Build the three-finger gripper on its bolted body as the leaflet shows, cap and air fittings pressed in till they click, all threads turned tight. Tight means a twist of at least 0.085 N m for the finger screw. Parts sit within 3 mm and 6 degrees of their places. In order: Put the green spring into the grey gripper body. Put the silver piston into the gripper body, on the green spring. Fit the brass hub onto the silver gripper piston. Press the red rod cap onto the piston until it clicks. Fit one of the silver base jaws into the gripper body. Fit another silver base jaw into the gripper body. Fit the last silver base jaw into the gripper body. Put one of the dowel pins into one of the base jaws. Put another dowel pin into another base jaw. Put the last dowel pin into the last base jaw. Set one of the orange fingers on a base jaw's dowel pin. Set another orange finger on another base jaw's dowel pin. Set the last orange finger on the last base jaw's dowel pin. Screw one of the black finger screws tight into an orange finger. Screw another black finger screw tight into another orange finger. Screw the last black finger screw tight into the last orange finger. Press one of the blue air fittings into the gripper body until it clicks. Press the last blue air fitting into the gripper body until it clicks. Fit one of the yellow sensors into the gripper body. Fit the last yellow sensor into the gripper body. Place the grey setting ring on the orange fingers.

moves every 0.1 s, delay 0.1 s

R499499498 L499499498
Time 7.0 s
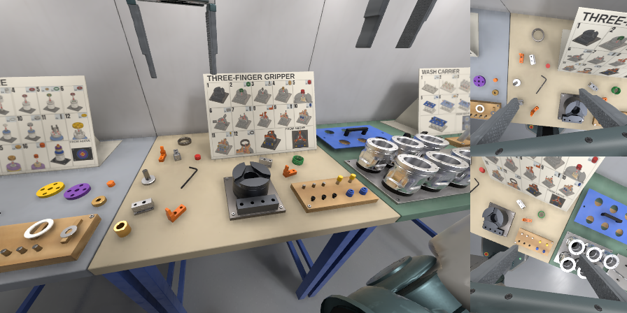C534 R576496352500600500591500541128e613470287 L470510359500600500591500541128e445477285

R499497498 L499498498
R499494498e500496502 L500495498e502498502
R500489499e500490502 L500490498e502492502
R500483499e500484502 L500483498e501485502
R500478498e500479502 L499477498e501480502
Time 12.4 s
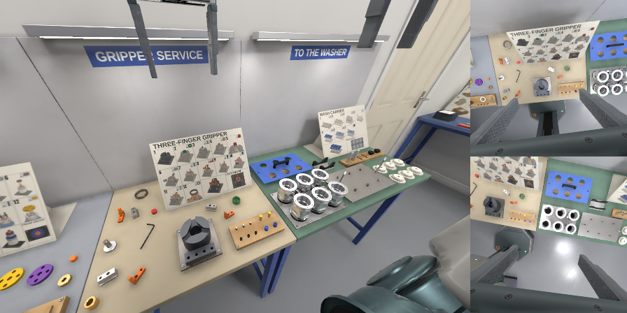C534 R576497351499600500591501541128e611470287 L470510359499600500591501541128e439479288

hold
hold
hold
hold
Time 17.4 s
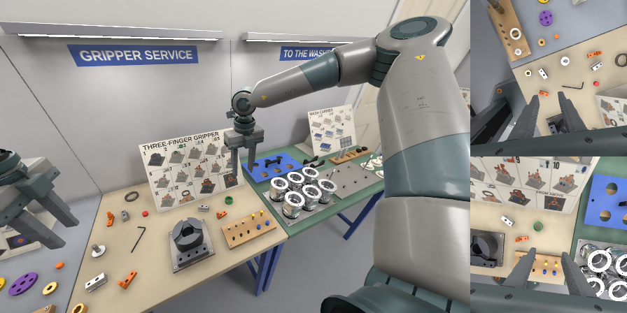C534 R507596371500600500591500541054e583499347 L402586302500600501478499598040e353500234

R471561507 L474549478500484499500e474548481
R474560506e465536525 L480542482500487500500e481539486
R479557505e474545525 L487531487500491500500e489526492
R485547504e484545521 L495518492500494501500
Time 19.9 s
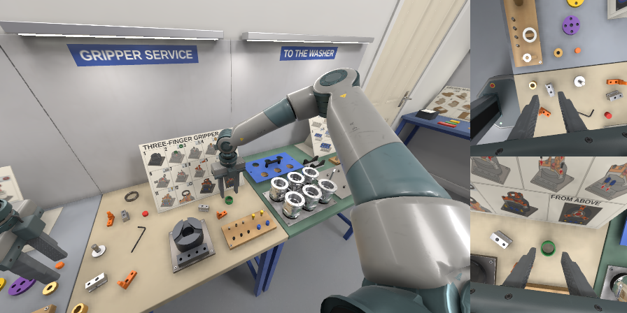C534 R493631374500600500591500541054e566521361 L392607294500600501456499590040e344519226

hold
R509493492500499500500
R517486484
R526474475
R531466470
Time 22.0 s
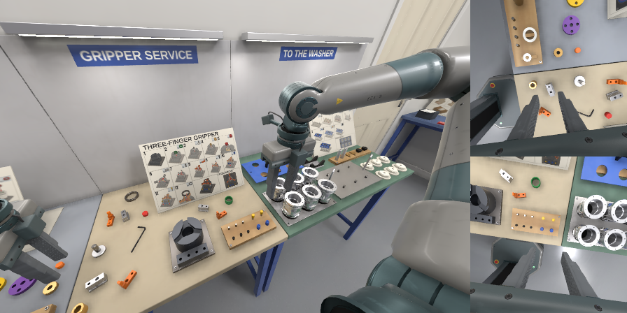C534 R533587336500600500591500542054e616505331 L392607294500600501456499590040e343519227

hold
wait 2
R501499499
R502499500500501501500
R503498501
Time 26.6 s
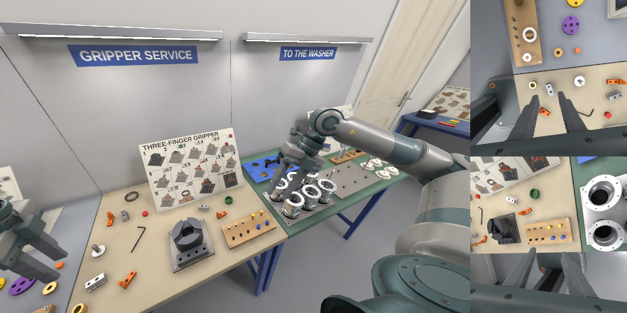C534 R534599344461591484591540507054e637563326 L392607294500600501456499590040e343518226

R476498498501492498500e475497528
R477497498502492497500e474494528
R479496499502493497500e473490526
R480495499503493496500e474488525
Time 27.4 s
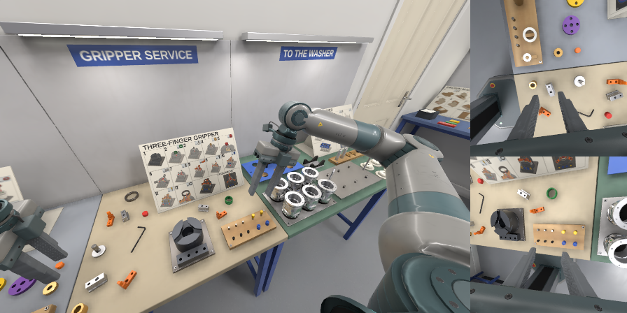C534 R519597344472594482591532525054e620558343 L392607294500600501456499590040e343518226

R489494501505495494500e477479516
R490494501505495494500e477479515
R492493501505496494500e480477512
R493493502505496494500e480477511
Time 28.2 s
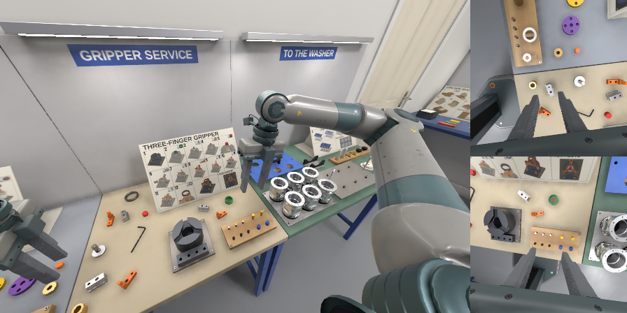C534 R513593346487599490592515537054e606543352 L392607294500600501456499590040e344518226

R499493503504498495500e485480504
R500494503505498495500e487482503
R500494503504499496500e489483502
R500495503504499496500e490485502
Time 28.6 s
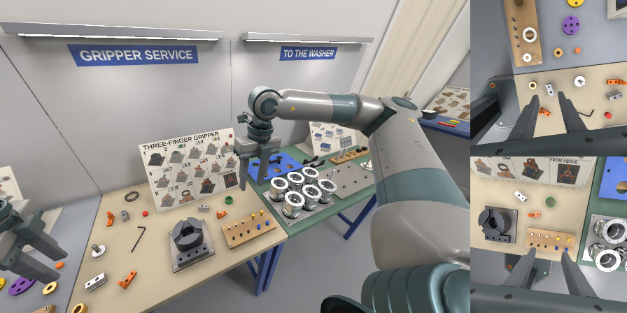C534 R513591347494600495591508540054e602535353 L392607294500600501456499590040e344518226

R500495503503499496500e490486502
R501495502503499497500e492488501
R501496502502500497500e494490501
R501496501502500498500e495491500
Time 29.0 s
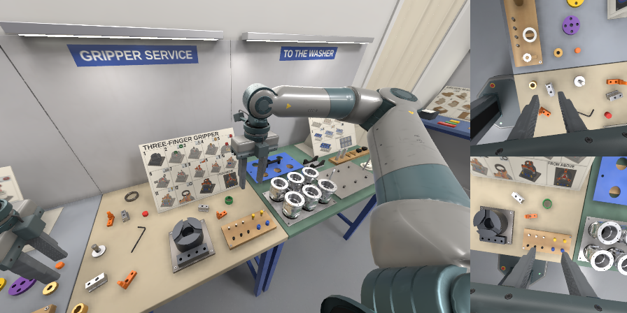C534 R513590348498600498591502541054e599530354 L392607294500600501456499590040e344518226

hold
hold
hold
R501499499
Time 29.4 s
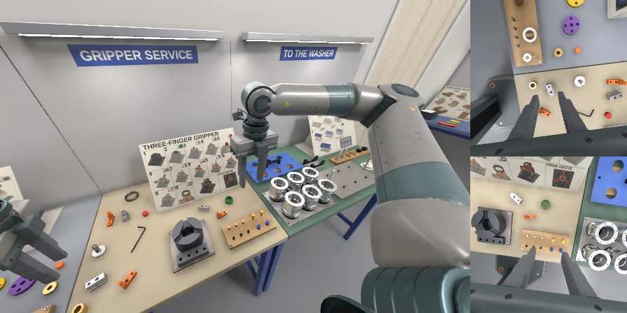C534 R513589349500600500591500541054e598528353 L392607294500600501456499590040e344518226

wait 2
R494507508
R487516517
R479530526
R475539531501500500500
R474546533e472521515
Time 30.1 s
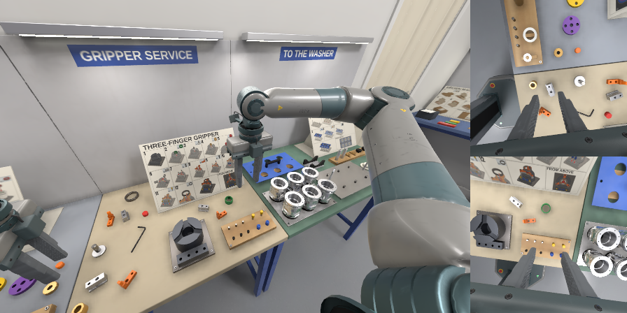C534 R509594354500600499591500541054e594530356 L392607294500600501456499590040e343518226

R474549533
R476552531
R477553530
R479552527
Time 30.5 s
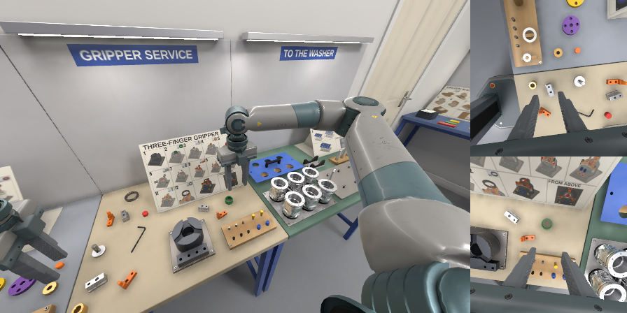C534 R501610365501600499591500541054e585538361 L392607294500600501456499590040e344518226

R482548523
R487540517
R491530511
R496518505e493507502
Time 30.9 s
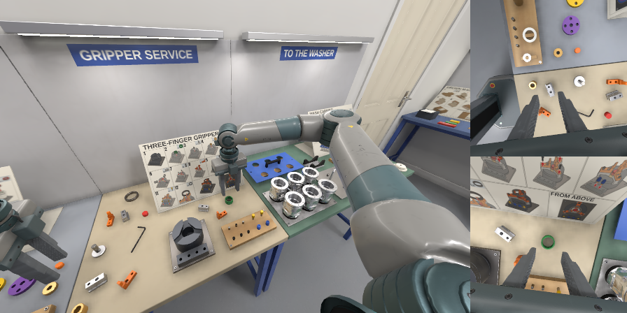C534 R494627373500600499591500541054e578547364 L392607294500600501456499590040e344518226

Re496502501
hold
hold
R501499500500500500500
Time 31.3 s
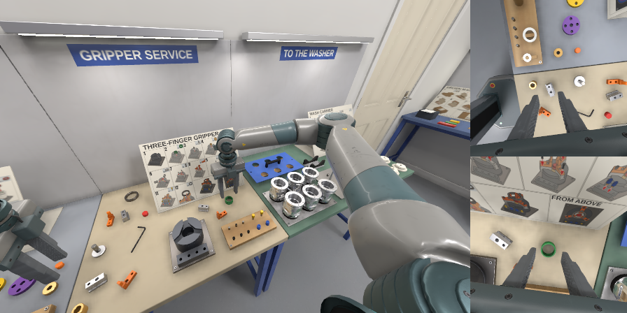C534 R493631374500600500591500541054e576549364 L392607294500600501456499590040e344518226

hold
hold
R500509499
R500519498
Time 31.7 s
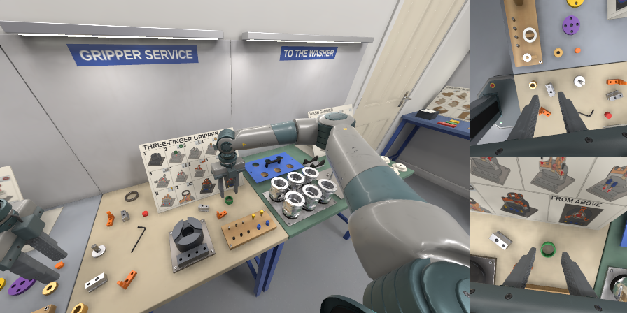C534 R493631375500600500591500541054e576549364 L392607294500600501456499590040e344518226

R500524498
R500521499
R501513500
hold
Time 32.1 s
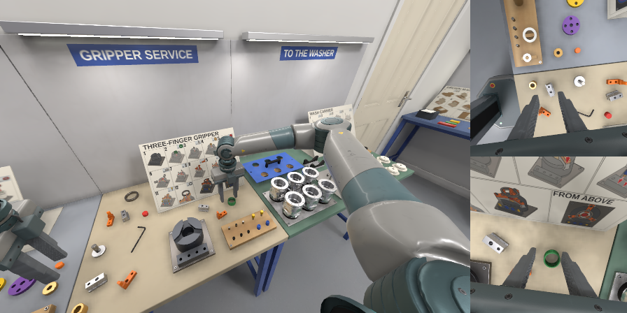C534 R493639374500600500591500541054e575553364 L392607294500600501456499590040e344518226

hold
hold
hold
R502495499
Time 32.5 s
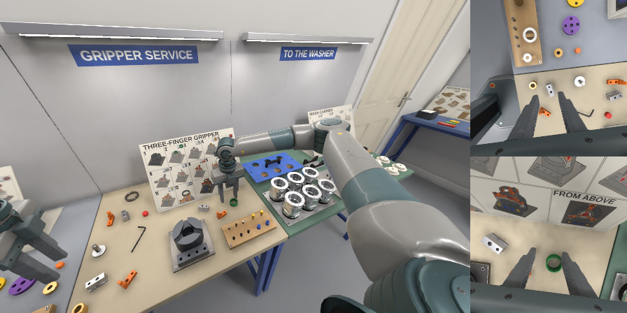C534 R493639375501600500591499541054e575553365 L392607294500600501456499590040e344518226

R504488498
R509481495
R514479492
R515484490
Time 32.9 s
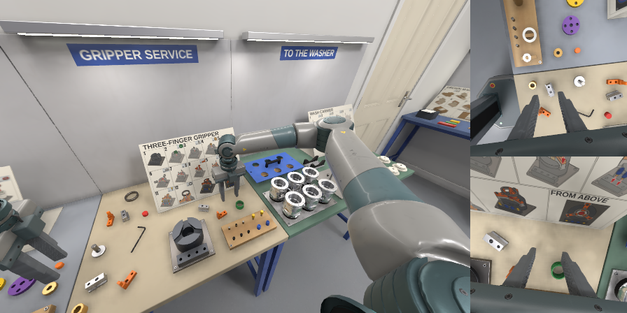C534 R494635374500600500591500541054e577552364 L392607294500600501456500590040e344518226

R513491492
R509496495
hold
hold
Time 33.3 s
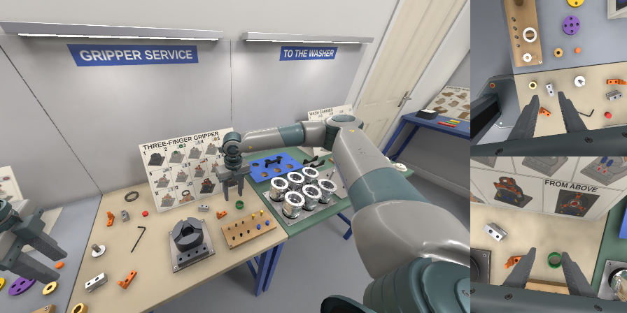C534 R498632372500600500591500541054e581550363 L392607294500600501456499590040e344518226

hold
R509497495
R516496491
R521496489
R518498490
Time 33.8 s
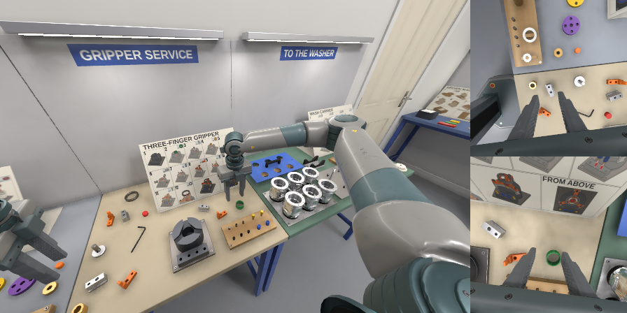C534 R501632370500600500591500541054e584550362 L392607294500600501456499590040e344518226

R512499493
hold
hold
hold
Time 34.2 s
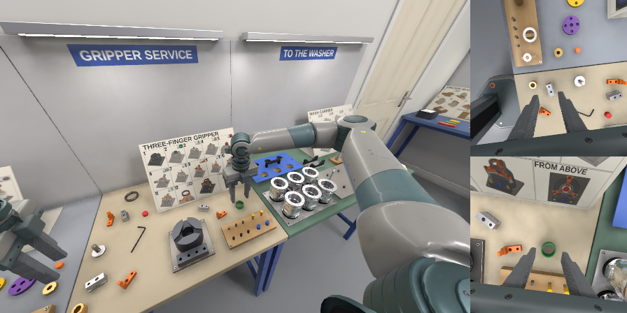C534 R505631368500600500591500541054e589550361 L392607294500600501456499590040e343518226

hold
R501509499
R501519499e495507502
R501525499 Le500502503
R500521499
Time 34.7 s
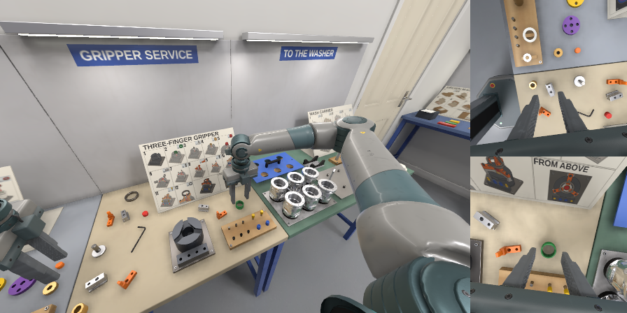C534 R505634368500600500591500541054e588551361 L392607294500600501456499590040e344518226

R501514499
hold
hold
hold
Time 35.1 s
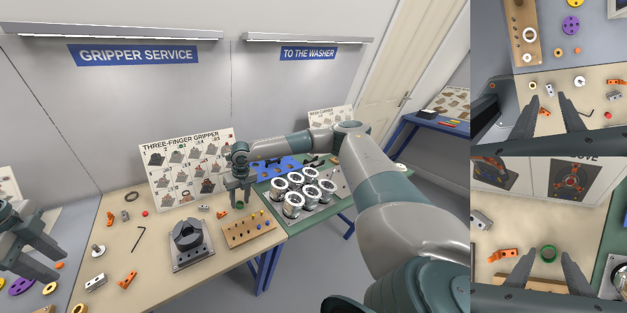C534 R505640368500600500591500541054e588554361 L392607294500600501456499590040e343519226

hold
R500499499500500500479
hold
hold
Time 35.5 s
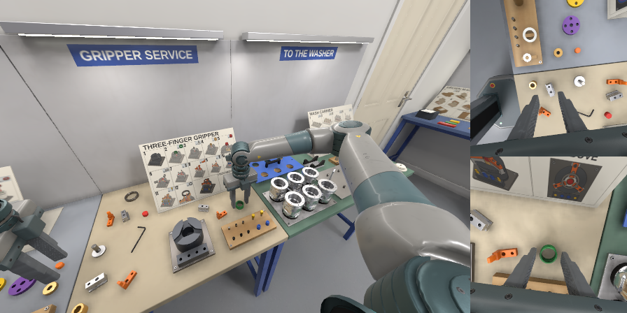C534 R505640368500600500591500541038e588554361 L392607294500600501456499590040e343519226

hold
R500494499
R497483497500500500496
R490472490e490484503
R479465481
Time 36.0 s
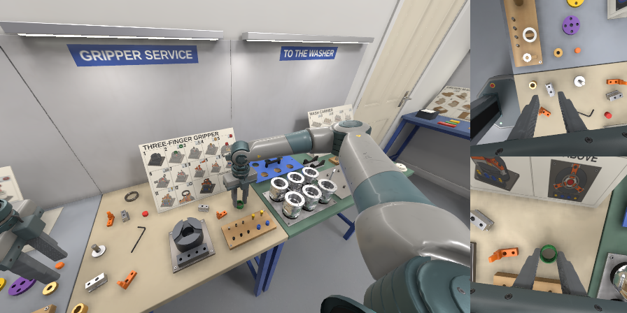C534 R505638367500600500591500541036e588553361 L392607294500600501456499590040e343519226

R468465472
R460469466
R456474463
R454478461e450485509
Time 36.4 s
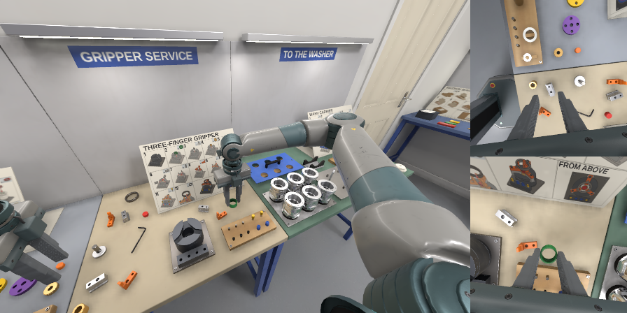C534 R496628360500600500591500541036e580548363 L392608294500600501456499590040e343519226

R454481461
R454484460
R453487460
R453490460
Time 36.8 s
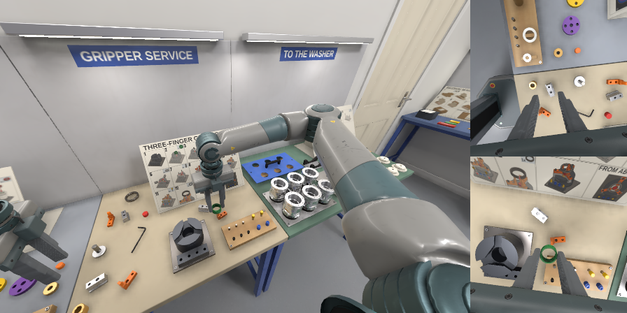C534 R480621347501600500591499541036e562543366 L392608294500600501456499590040e344519226

R455494461e442494497
R459498464
R468504472
R479508482
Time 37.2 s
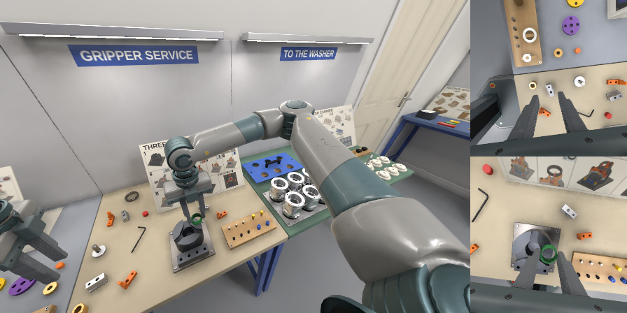C534 R465618334501600500591499541036e542540365 L392607294500600501456499590040e344519226

R490509491
R497506496
hold
hold
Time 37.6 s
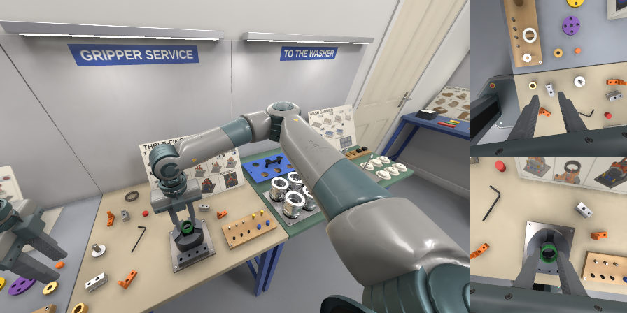C534 R459621330501600500591500541036e535541365 L392607294500600501456499590040e344519226

hold
hold
R501500500
R501502500
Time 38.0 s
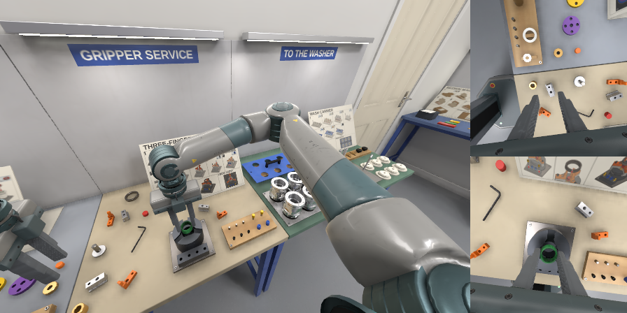C534 R459621329500600500591500541036e535542365 L392607294500600501456499590040e344519226

R501504499
R501505499
R501505499
R501505499
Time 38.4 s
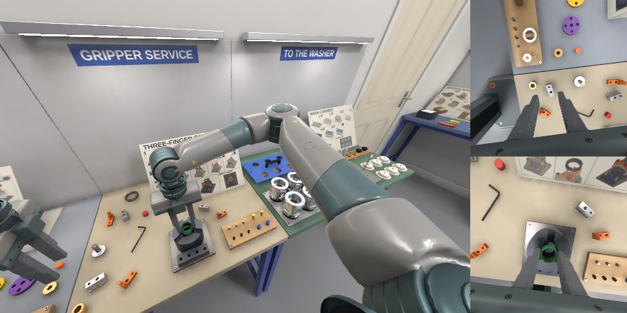C534 R459623329500600500591500541036e535543365 L392607294500600501456499590040e344519226

R501506500
R501506500
R501506500
R501505499
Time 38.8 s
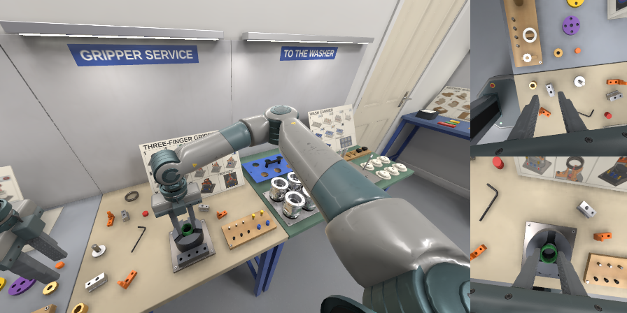C534 R458625330500600500591500541036e535544365 L392607294500600501456499590040e344519226

R501504499
hold
hold
hold
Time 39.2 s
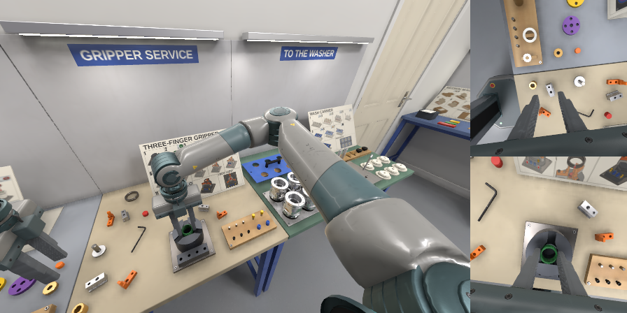C534 R458626329500600500591500541036e534545365 L392607294500600501456499590040e344519226

R502500499500500500510 L497505510500496500500
R502498500500501500507 L492511521499492500500e501509521
R505488501500504500500 L488520533499486500500e500517529
R510477504500509500500 L486525538500481500500
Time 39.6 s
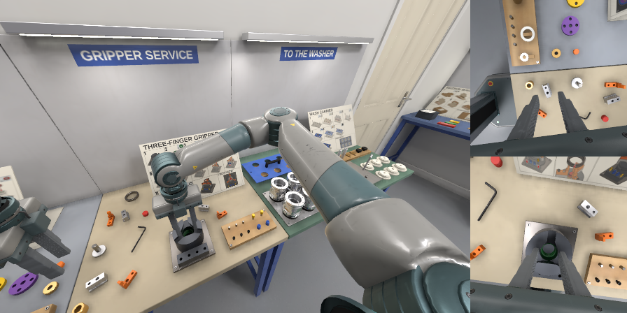C534 R459626330500600500591500541043e534545365 L390609298500600500451500587040e344519229

R523468508500517501500 L486530538501478500500
R537465513500524501500 L487531536501477501500
R549468516500531500500e554477501 L488532534501479501500
R555473519500535500500 L489532532501480501500
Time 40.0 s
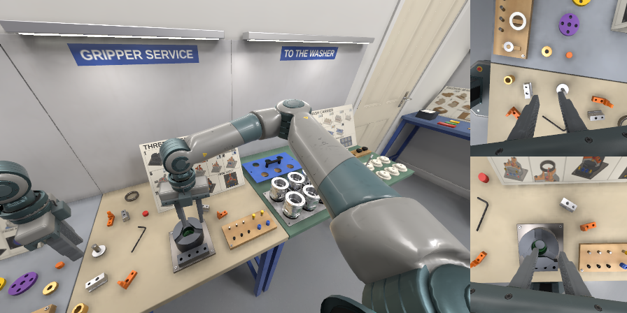C534 R467616333500600500598500522043e542540365 L386619310501600500431501573040e345525239

R557479520500538500500 L491529525501484500500
R558483521500539500500 L493524517501489500500
R559486521500540499500 L497514509501494500500
R560488521500540499500e565495487
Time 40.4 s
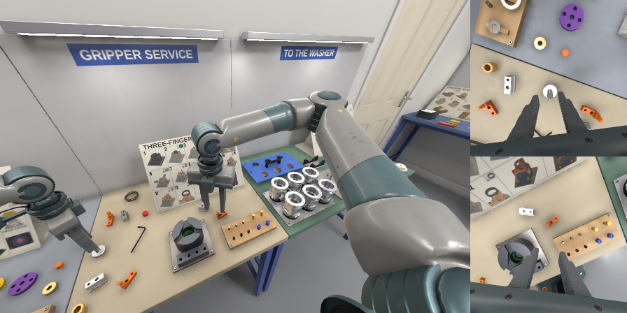C534 R485609339499600500597501478043e564534364 L382629319501600500420501559040e346530247

R561489522500540499500e566498484
R561491522500539500500e566500480
R560493522500538500500e565503477
R559495521500536500500
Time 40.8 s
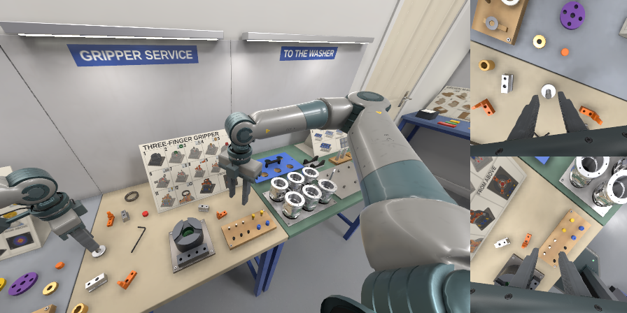C534 R505606347499600500577501436043e587533359 L382630319501600500419500558040e346531248

R556497520500533499500
R551499518500528499500
R541502515500521499500
R530504511500514499500
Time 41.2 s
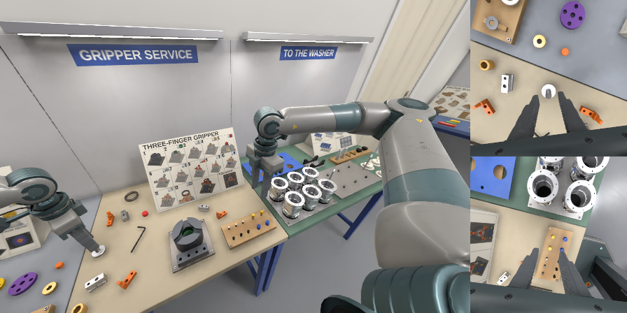C534 R524605354499600500548500412043e607535350 L382630319501600500419500558040e346531248

R517503506500508499500
R508501502
hold
hold
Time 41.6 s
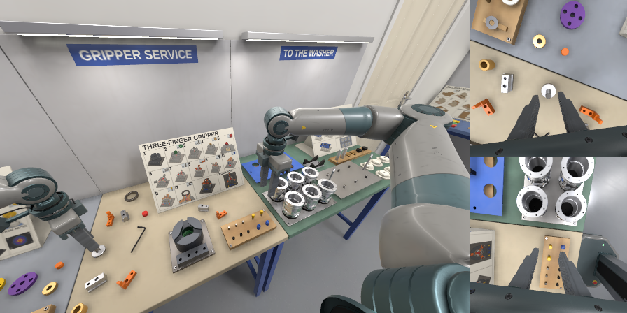C534 R530606357500600500539500408043e614538346 L382630319500600500419500558040e346531248

hold
L500499499
hold
R499499499 L499499499
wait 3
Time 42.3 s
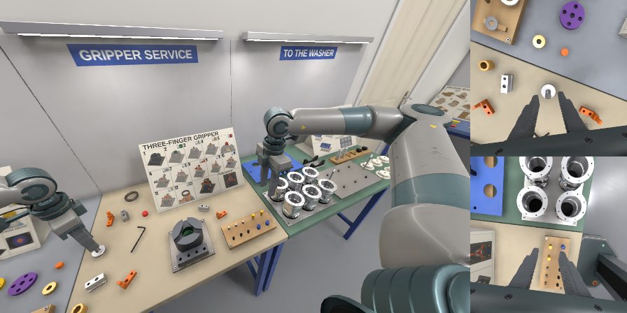C534 R529606357500600500539500408043e614538346 L381630319500600500419500558040e346531248

hold
L500506498
L501512497
L501516497
L500513498e502504507
